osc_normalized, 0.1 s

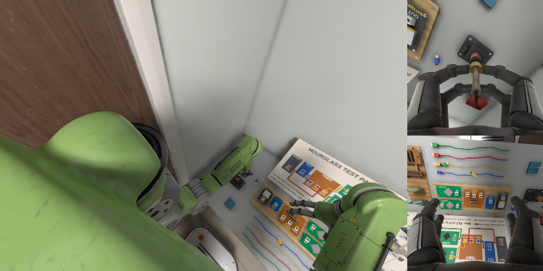R 417 -190 234, 0 0 -100, 0 100 0, 126, tips 18 -74 147, 18 74 147, -18 74 147, -18 -74 147. L 492 132 85, 0 0 -100, -48 88 0, 14, tips 19 16 130, 18 -14 131, -18 -6 127, -18 6 127. Base. Camera 92 51 834, 48 43 -77, 66 -75 0

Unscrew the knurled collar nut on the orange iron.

[0.000, 0.000, 0.000, 0.000, 0.000, 0.000, -1.00, 0.000, 0.000, 0.000, 0.000, 0.000, 0.000, 0.000, 0.000, 0.000, 0.000, 0.000, 0.000, -0.024, 0.013, -0.006, -0.001, 0.000, 0.356, 1.00, 0.000, 0.000, 0.000, 0.000, 0.000, 0.000, 0.000, 0.000, 0.000, 0.000, 0.000, 0.000, 0.000, 0.000, 0.000]
